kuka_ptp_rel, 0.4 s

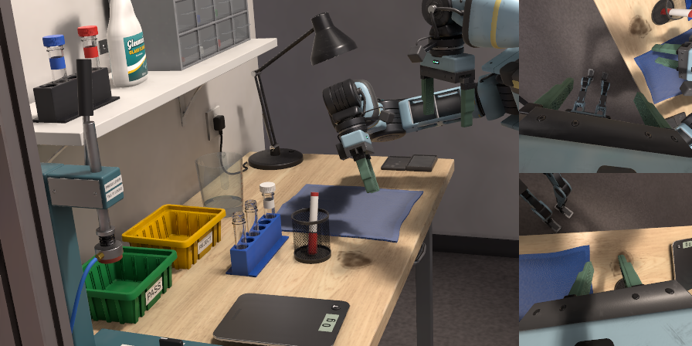R joints 91 44 -49 97 -83 97 -93, 510 -192 134, -4 47 -88, 60 72 36, 45. L joints 151 5 -95 78 127 -97 74, 431 -30 315, 0 0 -100, 0 -100 0, 110. Torso joints 433. Camera 1311 1152 702, -35 -88 -32, -91 40 -8

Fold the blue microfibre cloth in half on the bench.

R: PTP_REL {A1 1.22, A2 -2.26, A3 -5.37, A4 3.51, A5 -6.00, A6 4.47, A7 -7.98}
